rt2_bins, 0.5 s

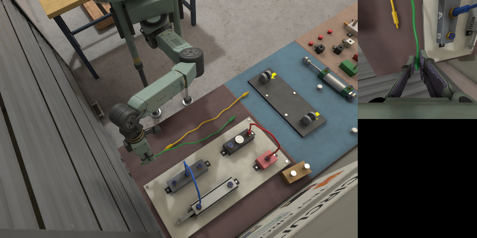R 814 -217 110, 24 3 -97, 96 12 24, 10. Base. Camera 1121 -121 960, -44 7 -90, 33 94 -9

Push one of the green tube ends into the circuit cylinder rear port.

0 116 171 197 174 75 116 255 128 128 128
